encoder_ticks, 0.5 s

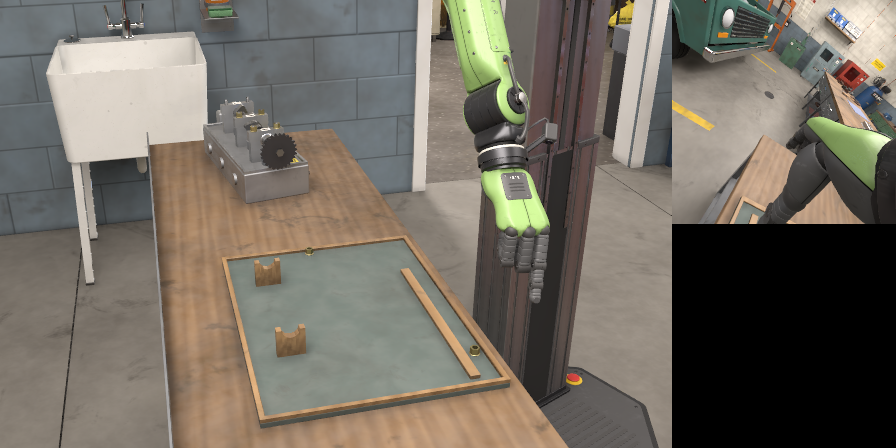R joints -59 97 80 -7 118, 367 -623 1047, -1 -2 -100, 89 -45 0, 69, tips 15 -12 123, 15 102 125, 6 43 74, -10 40 66. Torso joints 933. Base. Camera 974 -1361 1562, -73 53 -43, 59 81 -1
1382,3148,2958,1970,3390,69,15,-12,123,15,102,125,6,43,74,-10,40,66,933,0,0,2048

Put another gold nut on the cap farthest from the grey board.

1368,3107,3082,1709,3432,45,15,4,123,15,81,112,6,43,74,-10,40,66,933,0,0,2048
